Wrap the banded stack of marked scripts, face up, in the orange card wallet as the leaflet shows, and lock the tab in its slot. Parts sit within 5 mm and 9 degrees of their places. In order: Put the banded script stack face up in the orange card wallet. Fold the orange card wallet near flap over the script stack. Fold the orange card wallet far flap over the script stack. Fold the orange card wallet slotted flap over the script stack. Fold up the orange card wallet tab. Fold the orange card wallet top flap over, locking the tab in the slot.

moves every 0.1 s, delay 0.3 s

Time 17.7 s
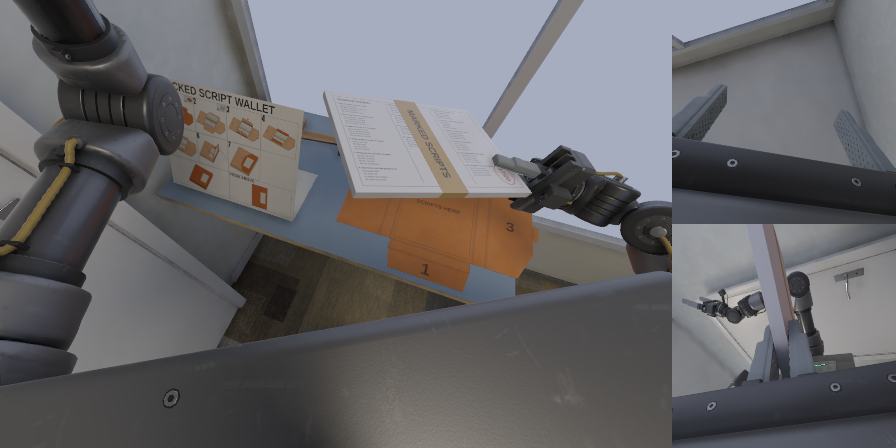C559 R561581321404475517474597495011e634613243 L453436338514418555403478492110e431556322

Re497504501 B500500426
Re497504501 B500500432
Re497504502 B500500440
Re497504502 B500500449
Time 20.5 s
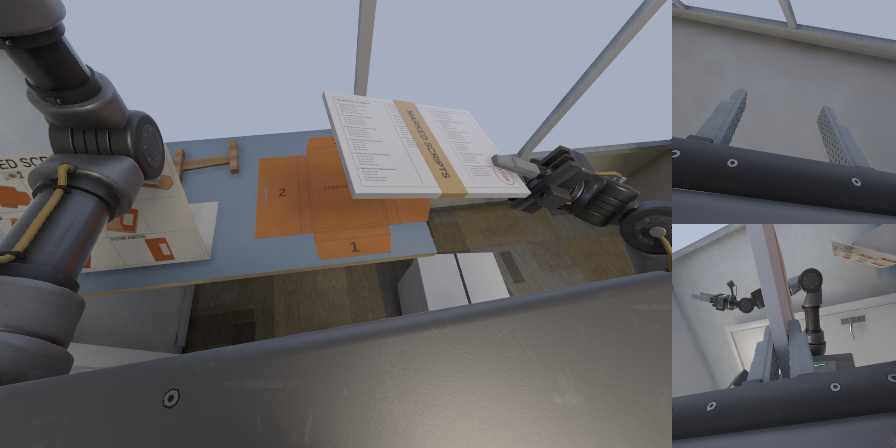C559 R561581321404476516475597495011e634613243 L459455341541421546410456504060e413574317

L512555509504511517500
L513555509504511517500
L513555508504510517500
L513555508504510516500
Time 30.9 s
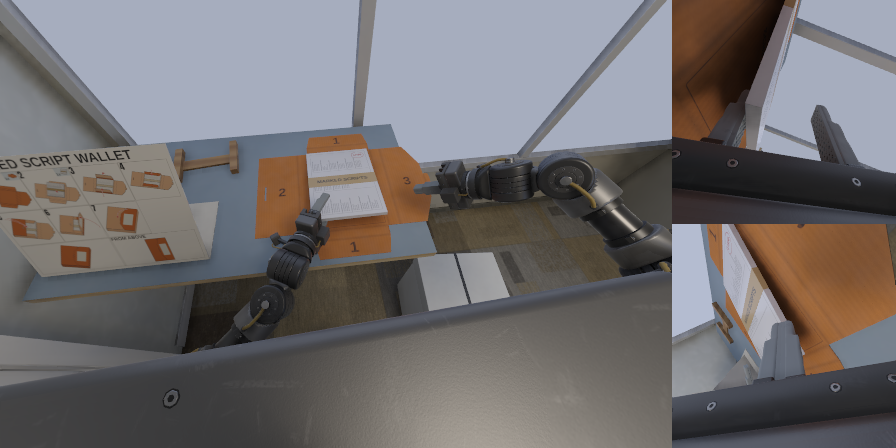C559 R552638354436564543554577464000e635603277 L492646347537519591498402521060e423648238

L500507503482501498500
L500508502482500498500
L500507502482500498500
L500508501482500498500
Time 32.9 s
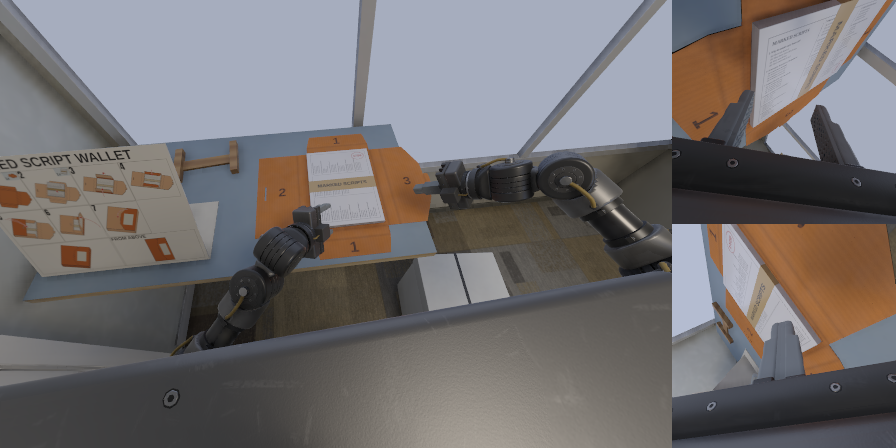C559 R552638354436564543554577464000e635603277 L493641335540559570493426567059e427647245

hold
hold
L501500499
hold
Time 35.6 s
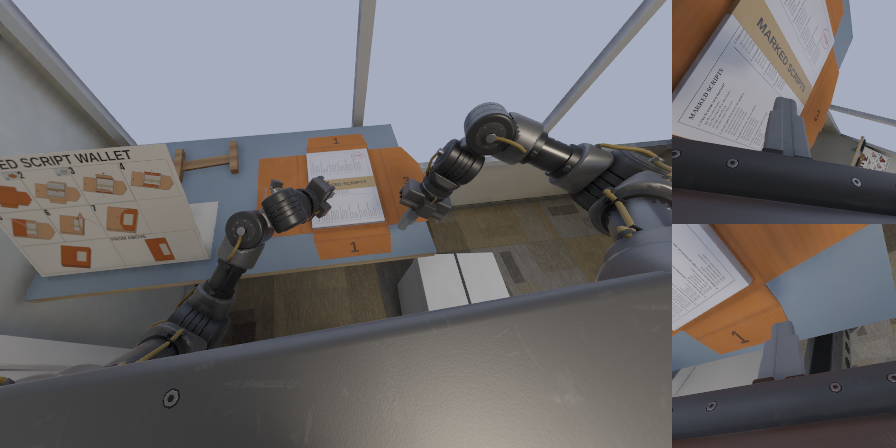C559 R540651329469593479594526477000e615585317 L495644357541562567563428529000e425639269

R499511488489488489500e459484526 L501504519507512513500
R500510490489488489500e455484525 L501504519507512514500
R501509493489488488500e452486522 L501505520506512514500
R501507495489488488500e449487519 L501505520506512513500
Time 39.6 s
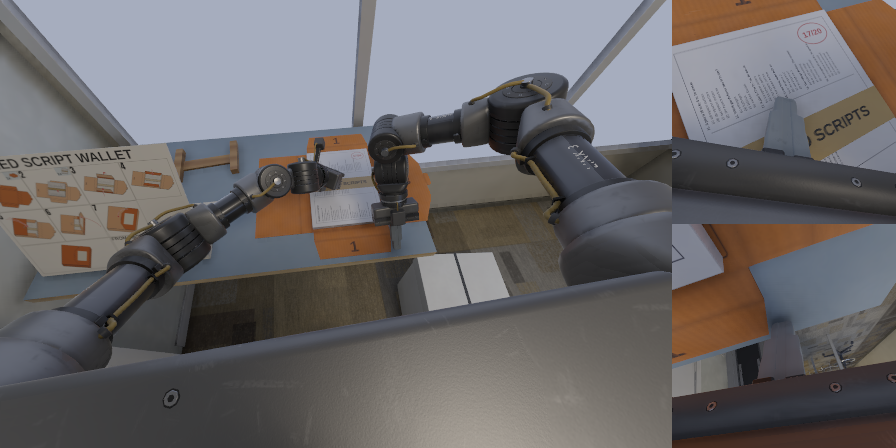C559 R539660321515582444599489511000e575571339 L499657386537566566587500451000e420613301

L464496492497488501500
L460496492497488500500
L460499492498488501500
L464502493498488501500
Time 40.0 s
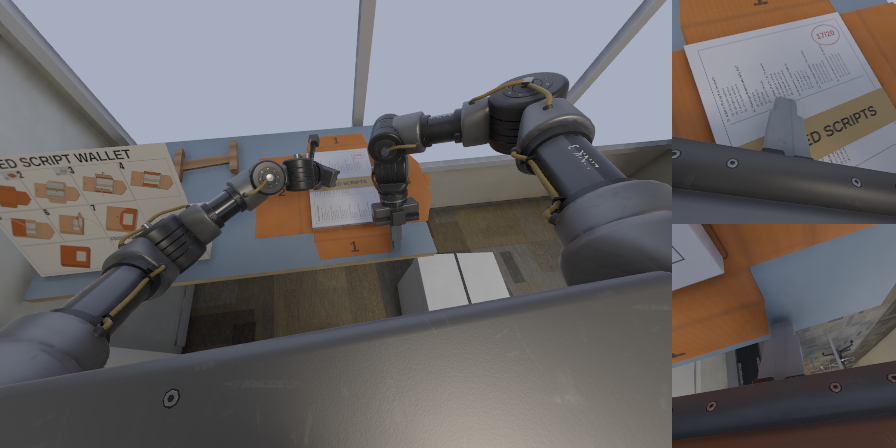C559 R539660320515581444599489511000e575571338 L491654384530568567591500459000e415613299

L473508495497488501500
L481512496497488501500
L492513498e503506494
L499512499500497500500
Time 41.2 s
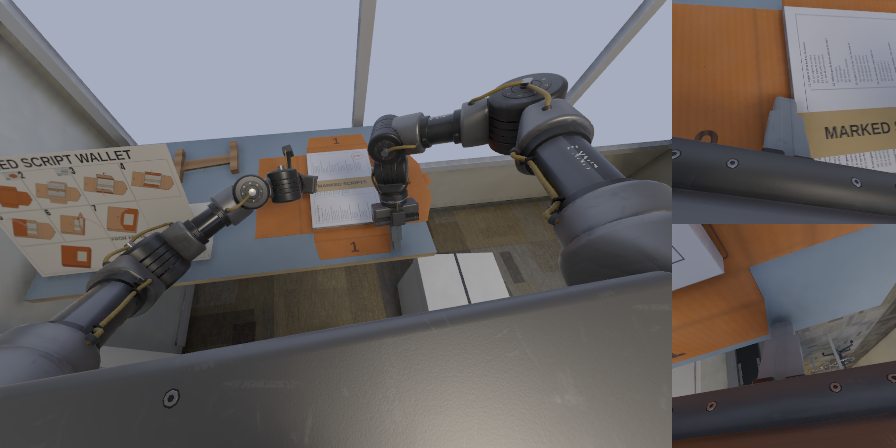C559 R539660320515581444599489511000e575571338 L474659380511572569599500484000e409618294

hold
hold
hold
L501499500
L499493501
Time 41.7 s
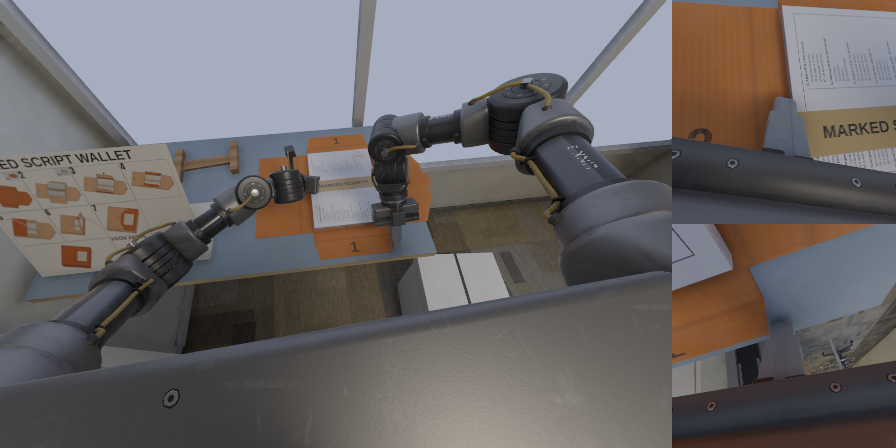C559 R539660320515581444599489511000e575571338 L475659380511572569599500484000e410618294

L497487502500501500500
L502486504498506501500
L511489506496512502500
L520494510495516502500
L523499511495517502500
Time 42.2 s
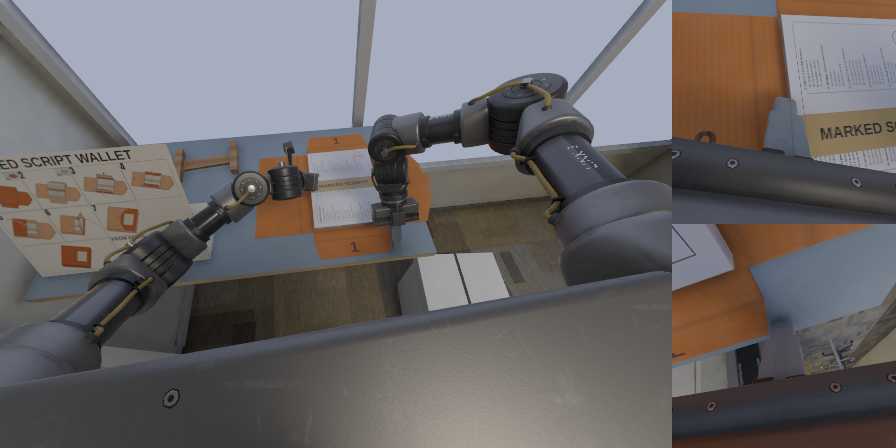C559 R539660320515581444599489511000e575571338 L475655381513572568598500481000e411617295

L520504509495516501500
L515508506495515501500
L508511503497509501500
L503510501
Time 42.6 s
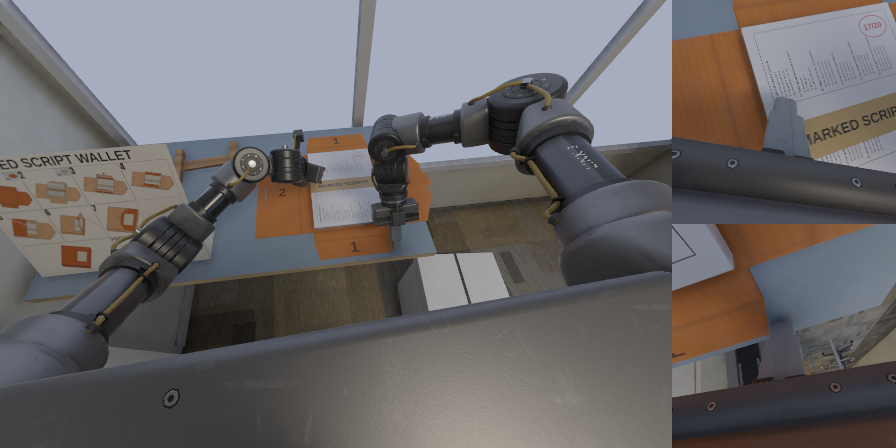C559 R539660320515581444599489511000e575571338 L483654384524577560592501461000e416613299

R498501500 L500509499500501500500
R496500500e497496501 L499508500
R493500500e495494501
R494500500e494493502
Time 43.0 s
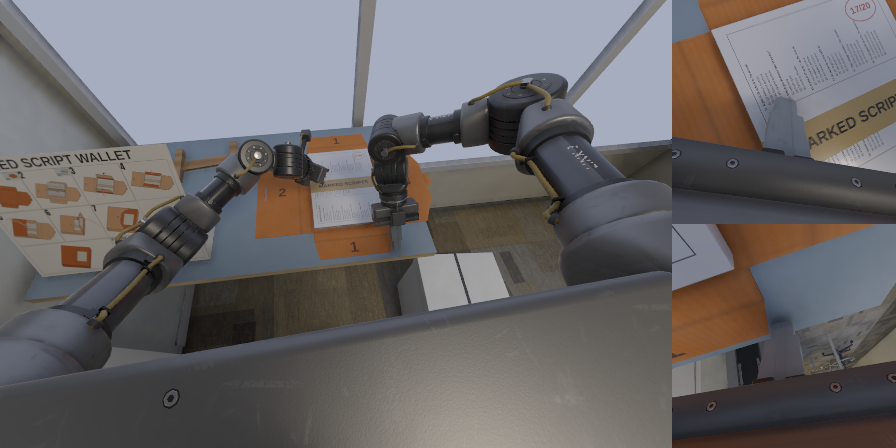C559 R539660320515581444599489511000e575571338 L486657385530579554588500452000e419610303

R495501501e495493501
Re496493501
R497500501
R498499501e499495501
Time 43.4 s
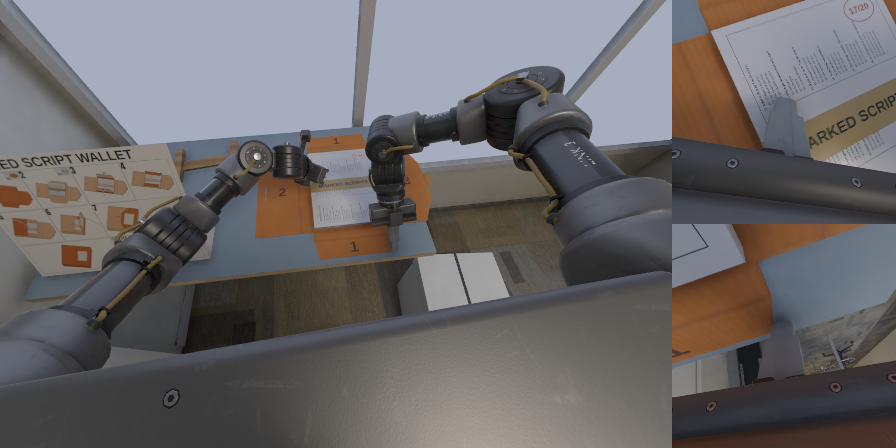C559 R537660320515581444599489511000e572568339 L486657386530578554587500451000e418610303

R499497501e501491500
R500495501e500490501
R504497501e501490501
R507500502e503492500
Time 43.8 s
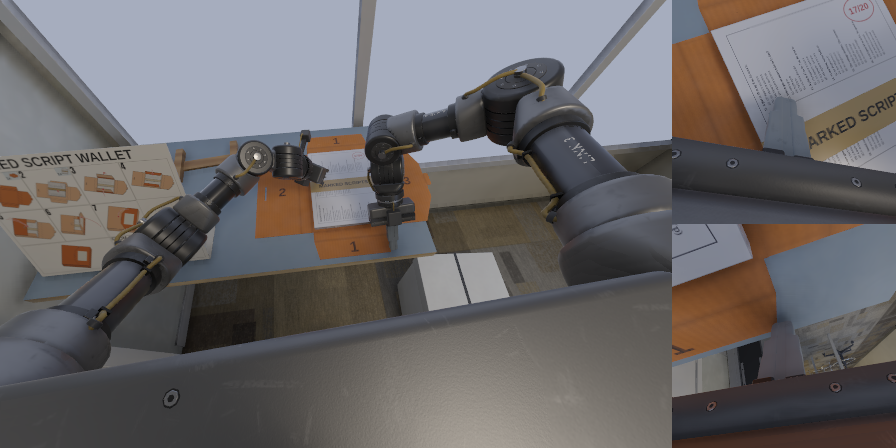C559 R537659320515582444599489510000e572565340 L486657386531578554587500451000e419610303

R505504502
R502507501
R497506501
R494503500
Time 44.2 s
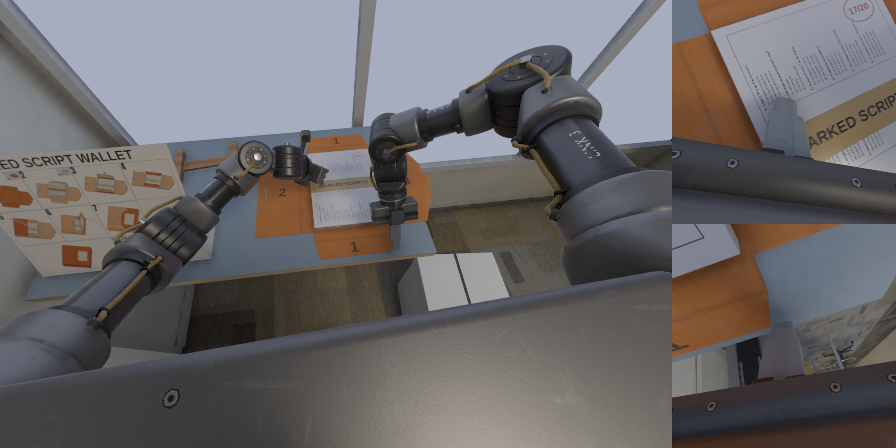C559 R539659320515582444599489510000e572563340 L486657386531578555587500451000e419610303

R494500500
R496500500500500502500
R497499501499500509500
R498497502498500515500
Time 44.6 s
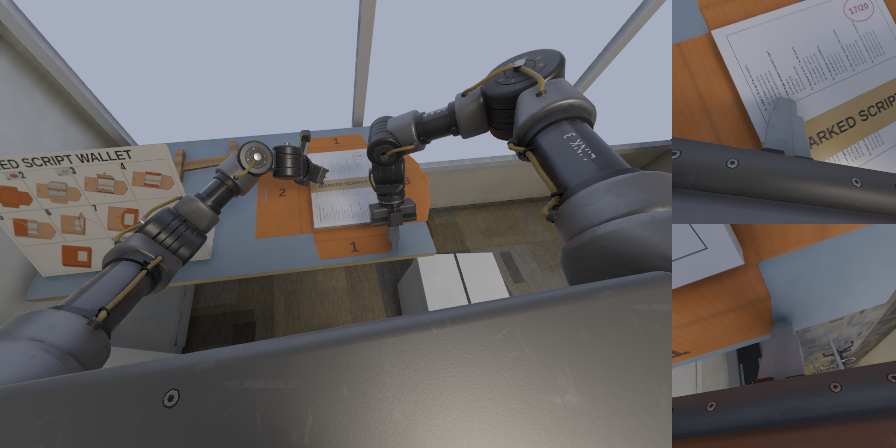C559 R537660320515581444599489511000e570564340 L486657386530578554587500451000e418610303

R498492503498500518500
R498488505498500518500
R497484507498501515500
R496482510499501510500
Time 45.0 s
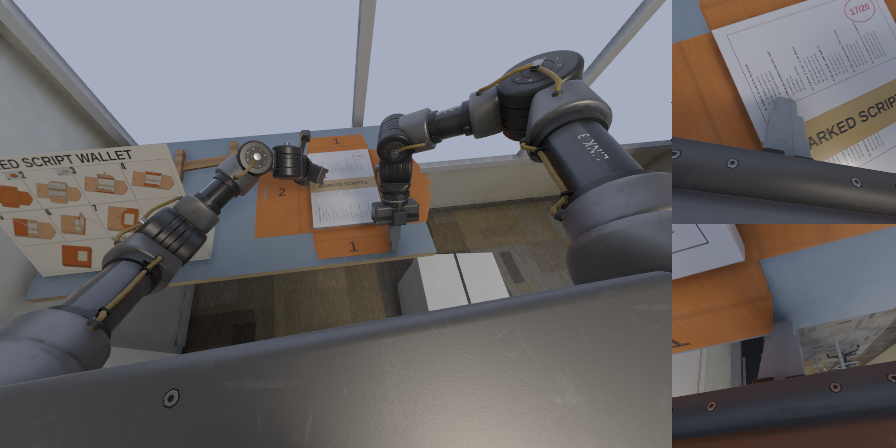C559 R537659320502582443599505511000e580564339 L485657386530578555587500451000e418610303

R495482512
R496485512500500502500
R502498505500500500500
R510514495500500497500
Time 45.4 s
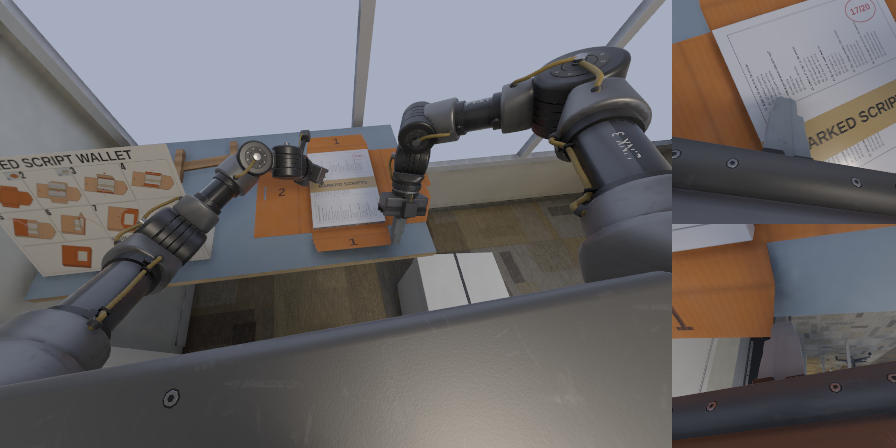C559 R537652323490580441598519510000e587560337 L485657386530578555587501451000e418610303

R510524491
R503525494
R496516498
R491506499
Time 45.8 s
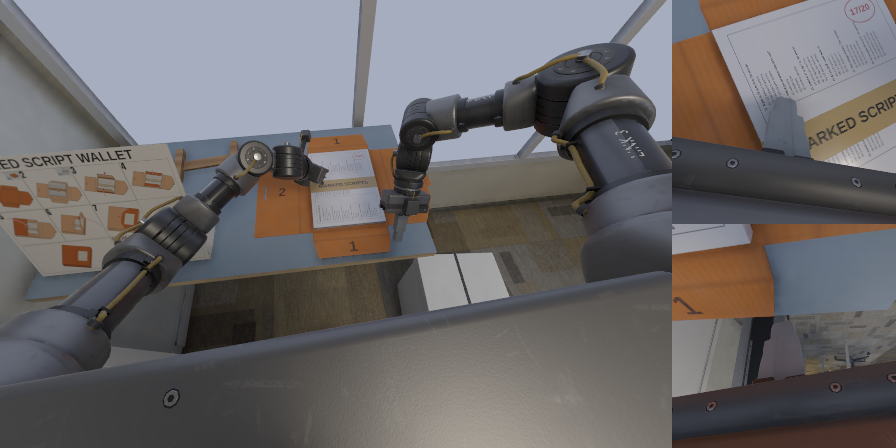C559 R539655322492580441598518510000e588562337 L485657386530578555587500451000e419610303

R493501500
hold
hold
L501510500
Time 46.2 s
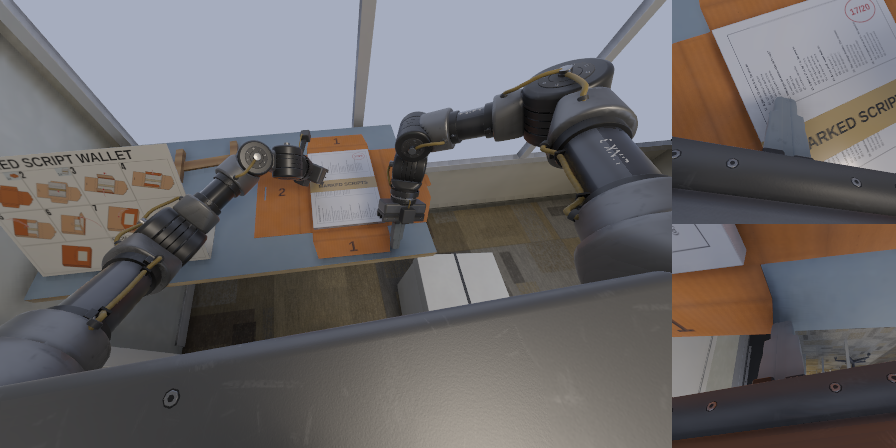C559 R537659321492581441598517510000e586565337 L486657386530578555587500451000e419610303

L501512500
R497500501
hold
R496498501
R496494502
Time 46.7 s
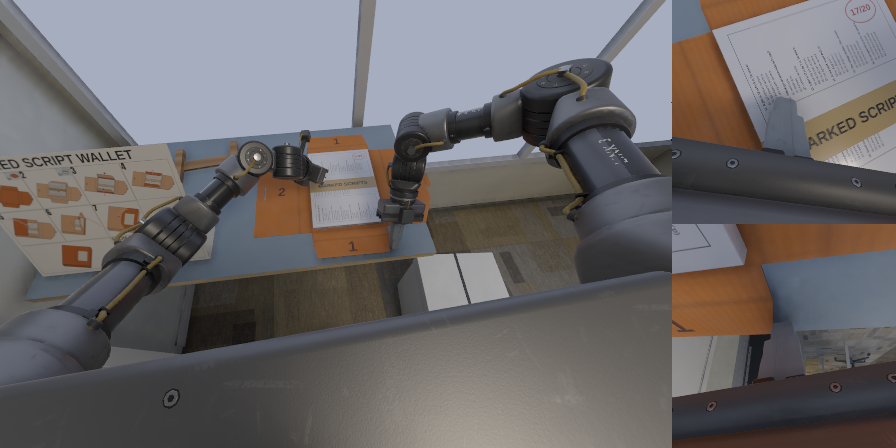C559 R537659321492581442598517510000e586565337 L485657386530578555587501451000e419610303

R496491503
R496489504
R496488506
R495488507
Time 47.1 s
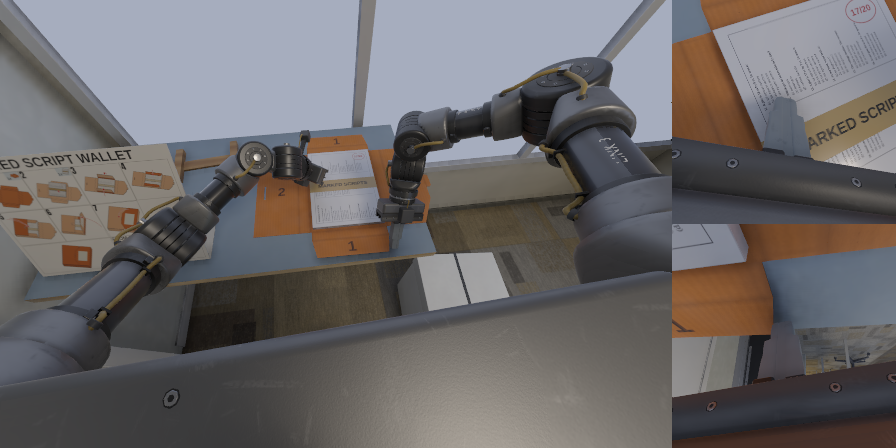C559 R537658321493581441598517510000e586564337 L485657386530578555587501451000e418610303

R495489509
R495489510
R499491509
R500493508
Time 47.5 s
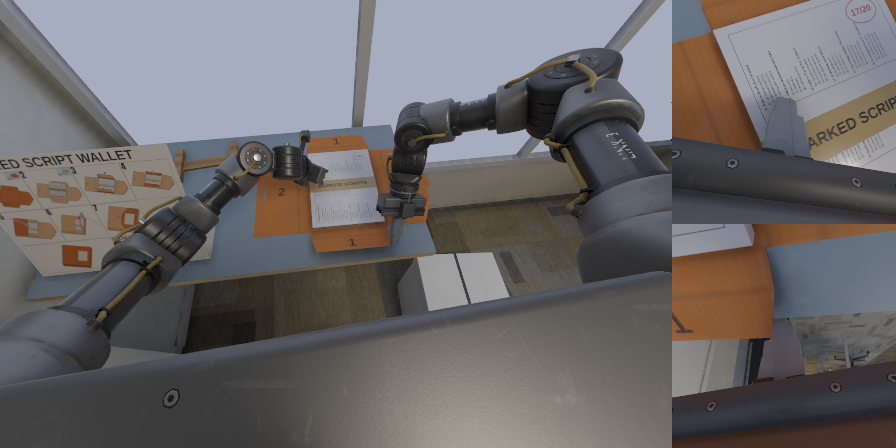C559 R536654322493581441598517510000e586562338 L485657386530578555587501451000e418610303

R500496506
hold
hold
hold
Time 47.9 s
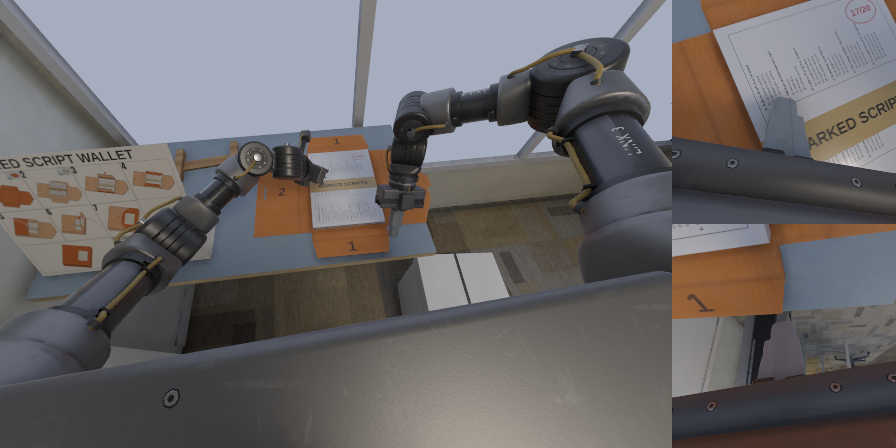C559 R535649325492581441598517510000e585559338 L485657386530578555587501451000e419610303

hold
R500501503
R501502504
R501502504500500500500
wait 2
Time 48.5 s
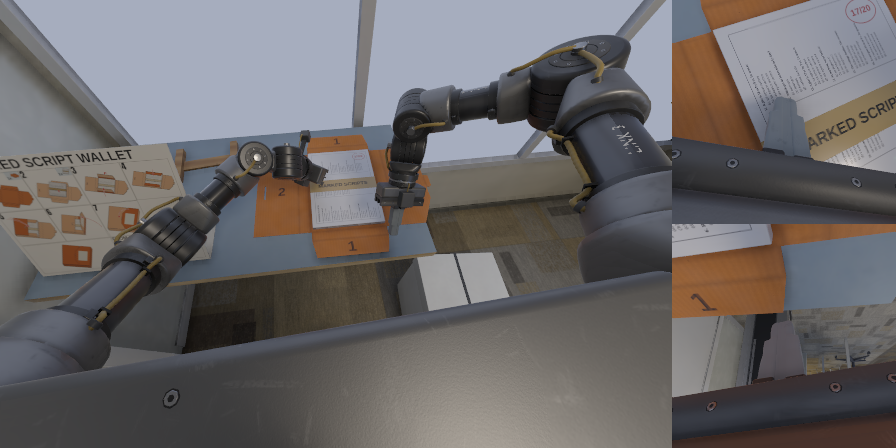C559 R535649326492581441598517510000e585559338 L486657386530578555587501451000e419610303

R505506495500500497500
R509511490501501494500
R510515487501501492500
R509516488500501492500
R505517491500501492500
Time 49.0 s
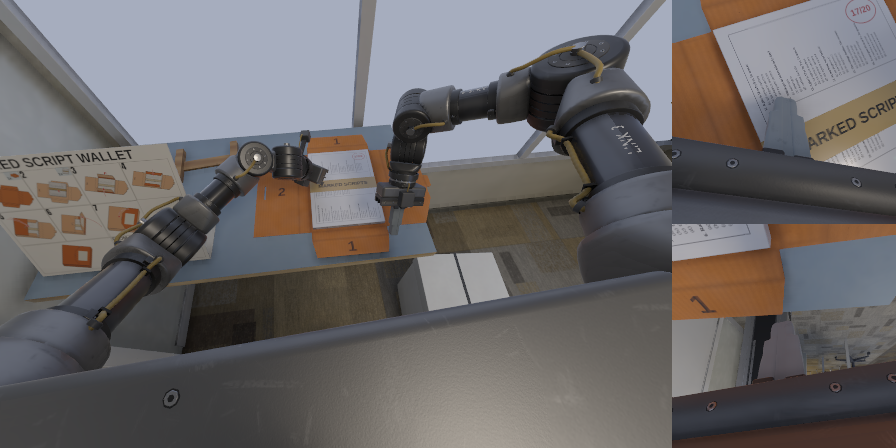C559 R536651325494581442598515510000e585560338 L486657386530578555587501451000e419610303

R502516495501501492500
R499513498
R498510501500500498500
R496506502
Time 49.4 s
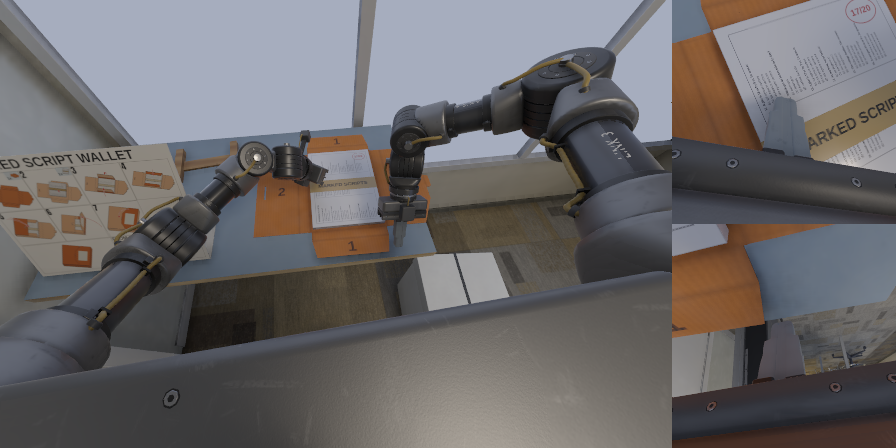C559 R539657320502582443600503509000e582564339 L485657386530578555587501451000e419610303

R494503501
R494501501
R496500501
R498498502499500503500
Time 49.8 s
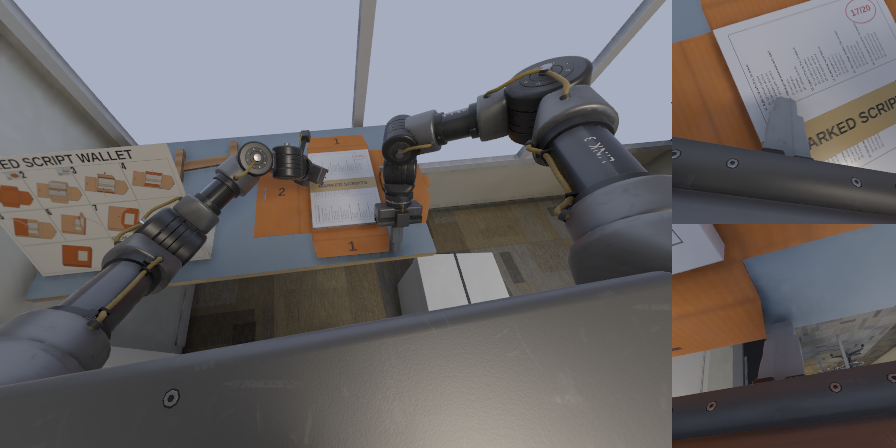C559 R538660319505582443600500508000e579566339 L485657386530578555587501451000e419610303

R498495502499500507500
R498493503499500511500
R497491504499500513500
R496489507500500515500
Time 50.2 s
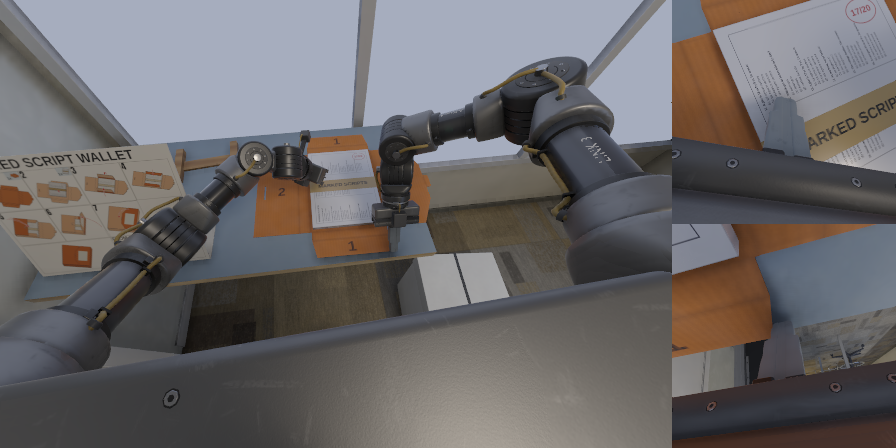C559 R537659319503582443600502508000e581565339 L485657386530578555587501451000e419610303

R496488509502501516500
R495487512504501515500
R495488514504501514500
R495489517504502513500
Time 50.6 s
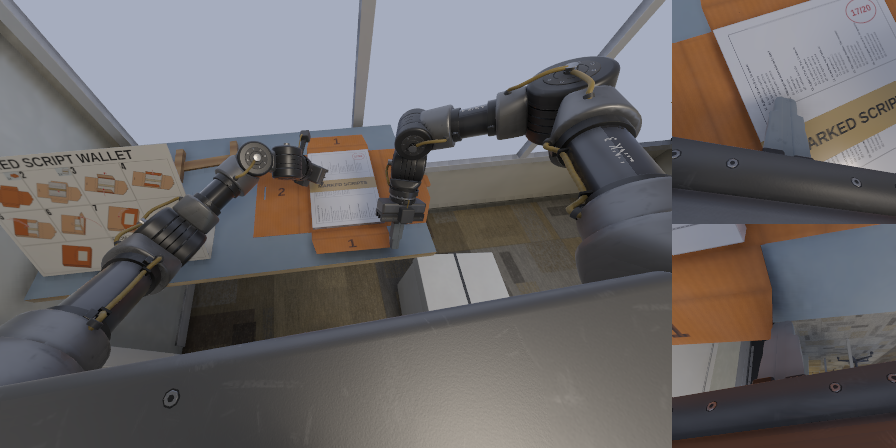C559 R536655320488581443598520508000e592564336 L485657386530578555587501451000e418610303

R495490519503502511500
R495494515502502507500
R496499509
hold
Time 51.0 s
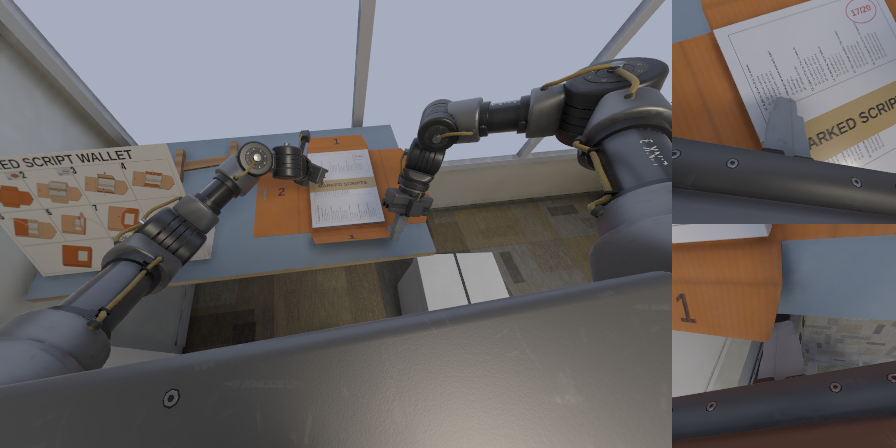C559 R535651324474581447593535508000e599563333 L485657386530578555587501451000e418610303

R497502505501500501500
hold
hold
R494496515501501502500
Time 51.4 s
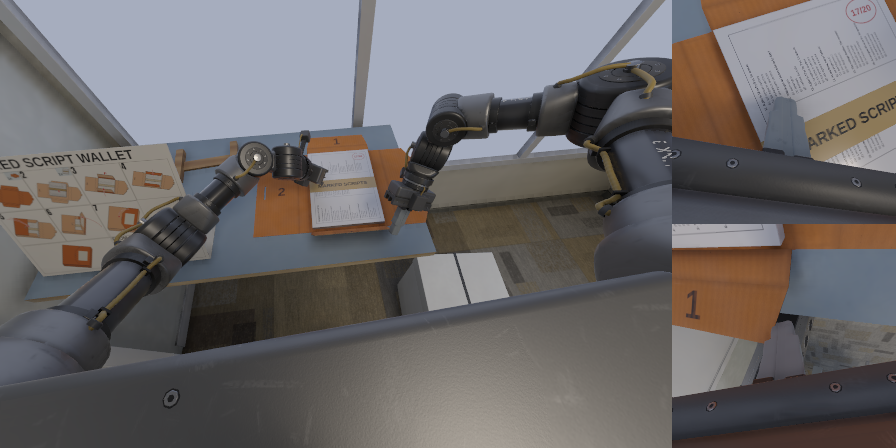C559 R535649327469580448591540508000e601562332 L485657386530578555587501451000e418610303

R491490527502501504500 L501511500
R486489537502501504500
R482494538
R480502536
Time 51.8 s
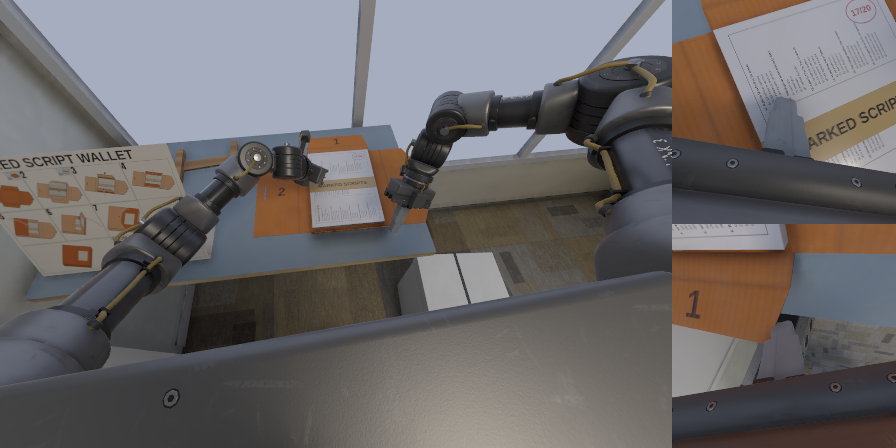C559 R534647331467580449590542508000e600560333 L485657386530578555587501451000e418610303

R482510532
R487515525
R492518518
R495521513
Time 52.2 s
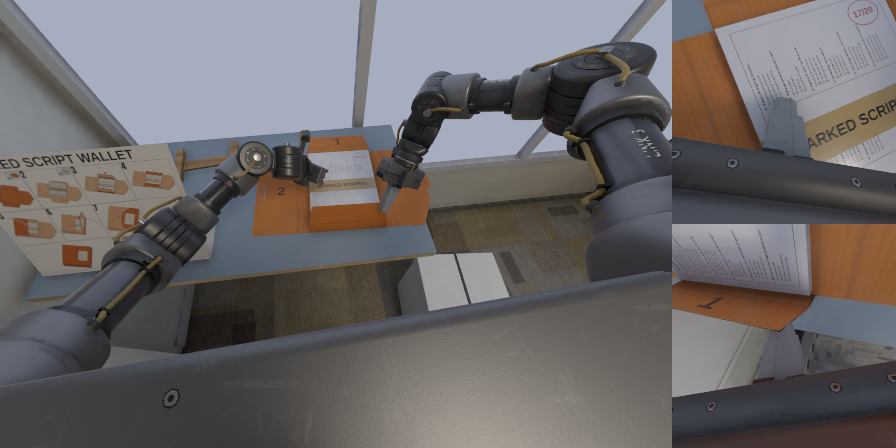C559 R528647345466579450590544508000e588560337 L485657386530578555587501451000e419610303

R498523509
R500518503
R501509497
R502504491
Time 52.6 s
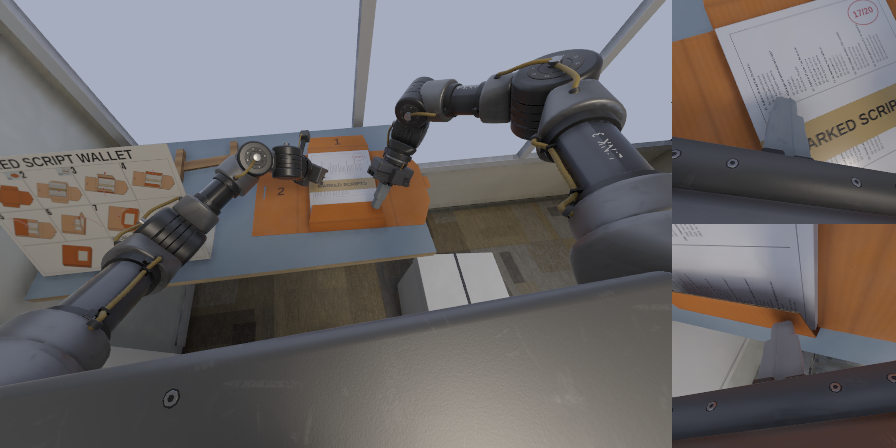C559 R526653349466579449590544508000e581563339 L485657386530578555587501451000e418610303

R502504487
R502504490
hold
hold
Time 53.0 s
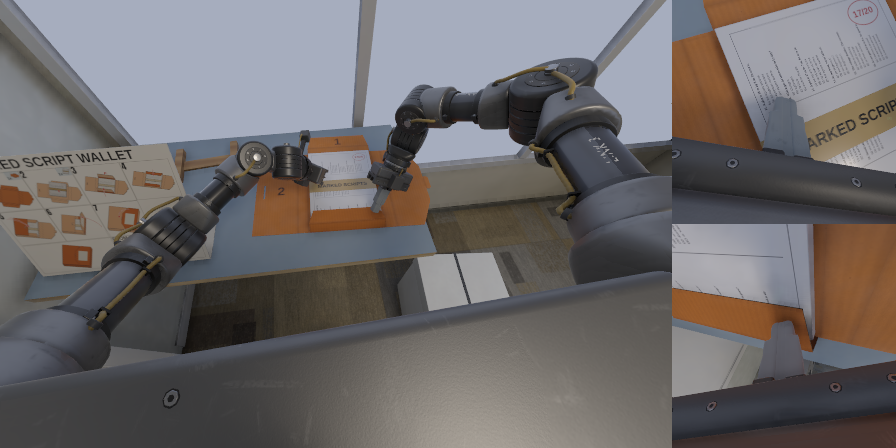C559 R526656347465580451589544508000e583566338 L485657386530578555587501451000e419610303

hold
R501507499
R501509499
R501509497
R501509495
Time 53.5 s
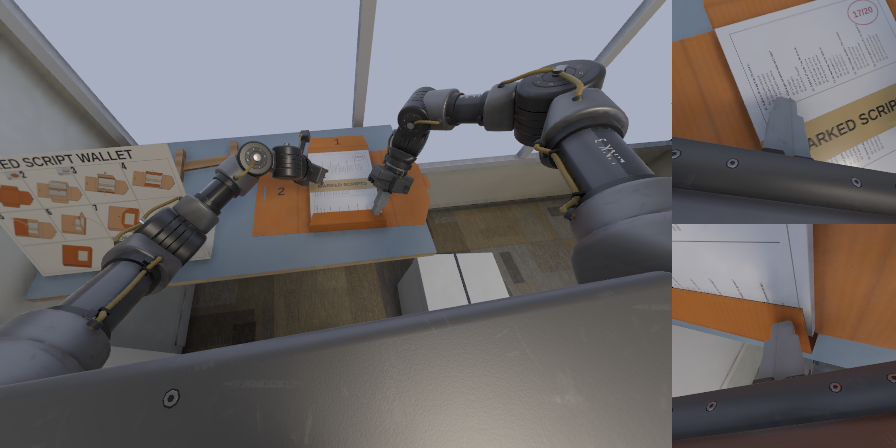C559 R526656346465580451589544508000e584566338 L485657386530578555587501451000e419610303

R501509494
R501509492
R501508491
R501508491
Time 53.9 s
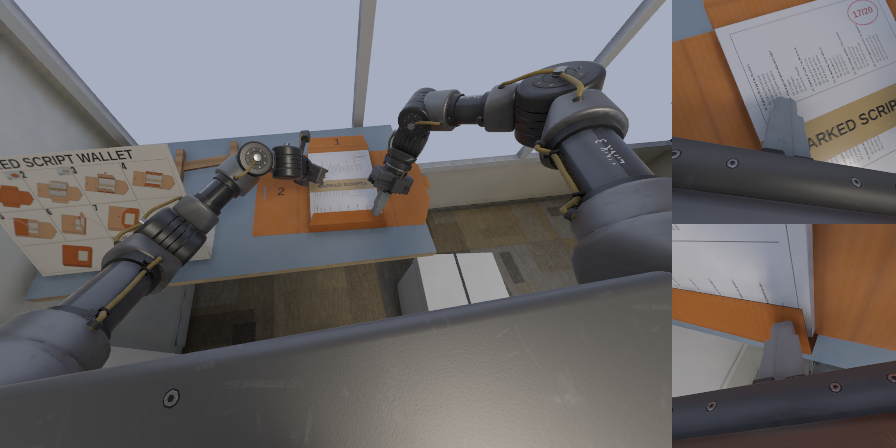C559 R526656346465580451589544508000e584566338 L485657386530578555587501451000e419610303

R501508492
R501508493
R501508494
hold
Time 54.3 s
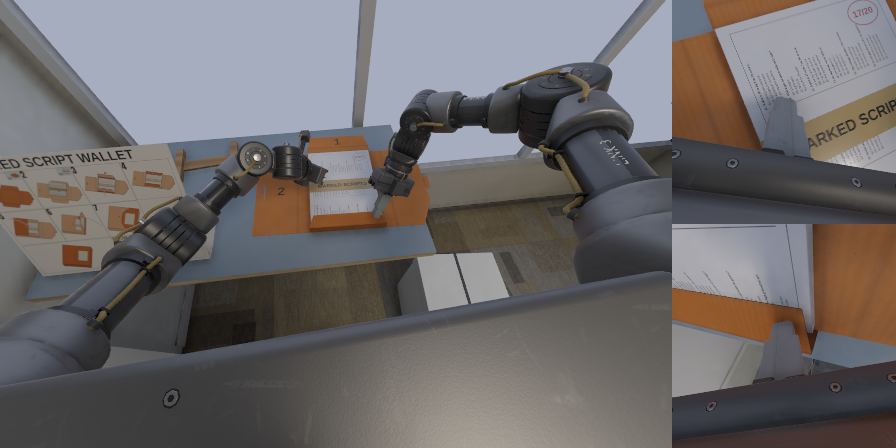C559 R526656344465580451589544508000e586566337 L485657386530578555587501451000e419610303

hold
hold
R501499504
R500491512500500499500
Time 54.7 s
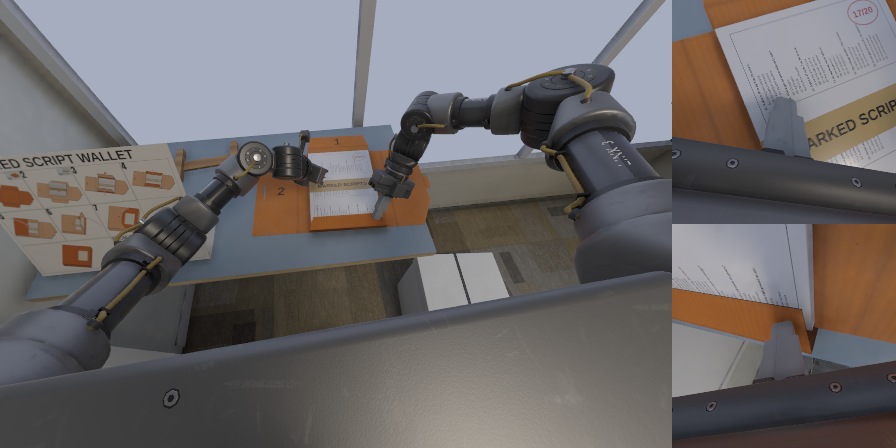C559 R526656343465580451589544508000e587567337 L485657386530578555587501451000e419610303

R500488528506502497500
R500491542513503496500e492479504
R501496552517503495500e488482505
R501500557518503495500e485488503
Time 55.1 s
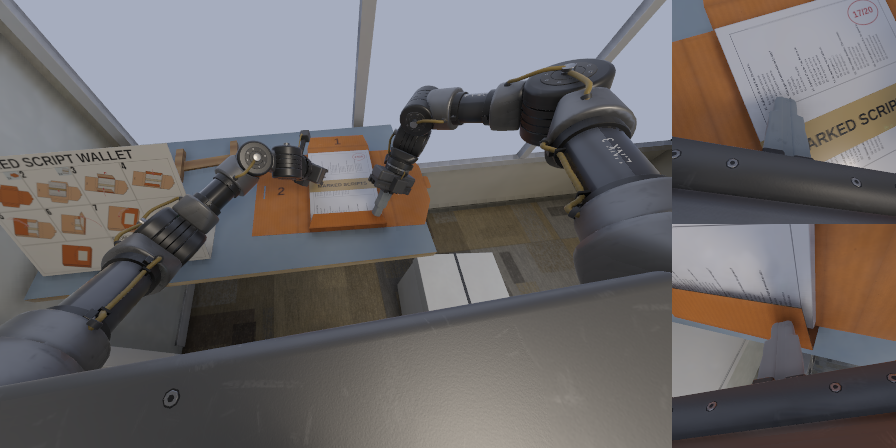C559 R526653347466582453590542509000e585564338 L485657386530578555587501451000e419610303

R500502558518503495500
R500503558518503495500
R500503558518503495500
R500503558518504495500
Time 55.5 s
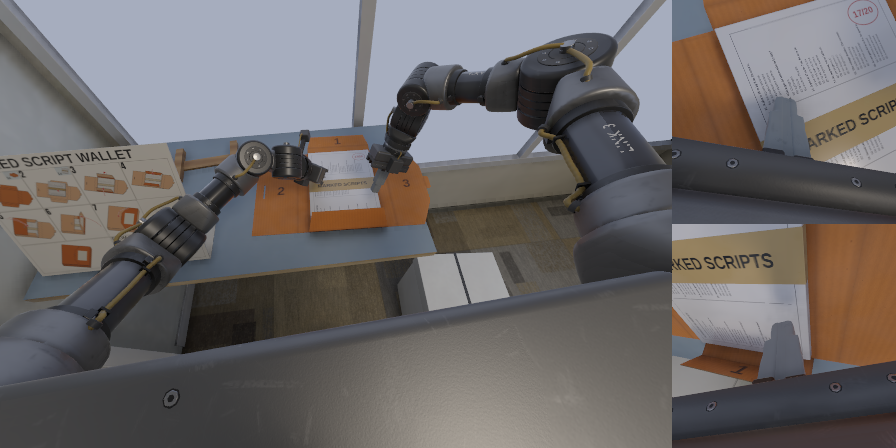C559 R527651369471593476593533514000e579558340 L485657386530578555587501451000e419610303

R501502558518504494500
R501502558518504494500
R501502557519503495500
R501502554519503495500
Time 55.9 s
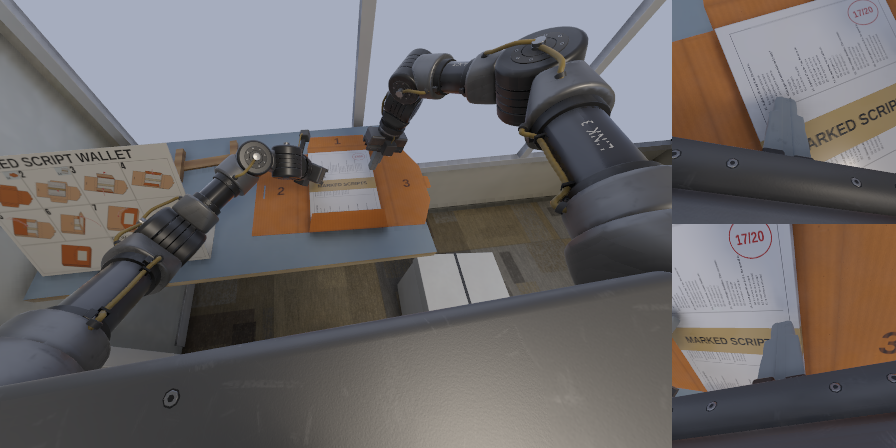C559 R527651389477597498596523516000e572557341 L485657386530578555587501451000e419610303

R501502551519503495500
R501504547518504495500
R501506543518504495500
R501509538518503495500
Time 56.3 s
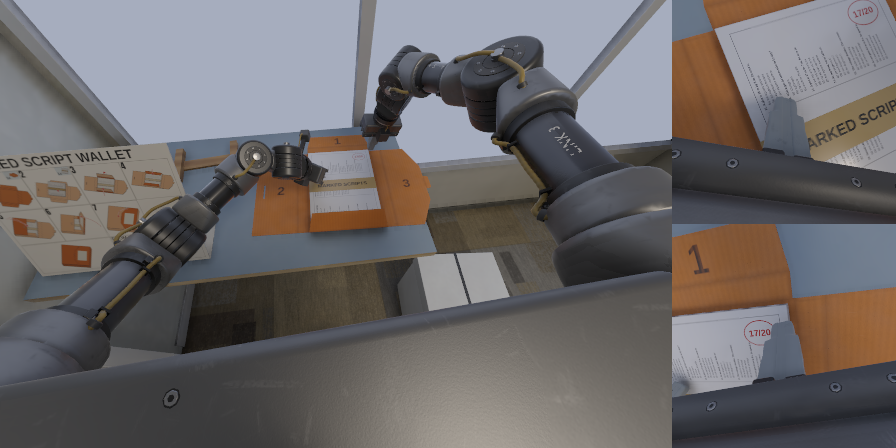C559 R527651414486595527598510516000e558562341 L485657386530578555587501451000e418610303

R501512532518503495500
R502516526518504494500
R502516520519504494500
R501516514518503495500e505522495
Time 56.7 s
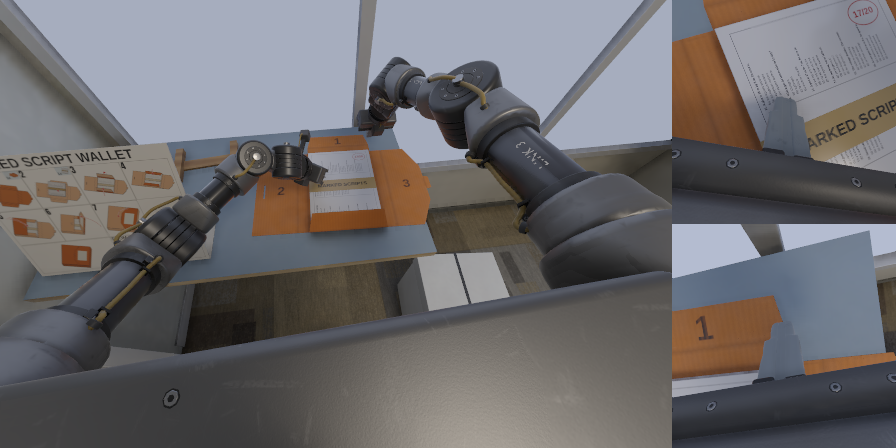C559 R528653429495586550599499513000e550570340 L485657386530578555587501451000e419610303

R502513508511502497500
R502512504504501499500
R500507503
hold
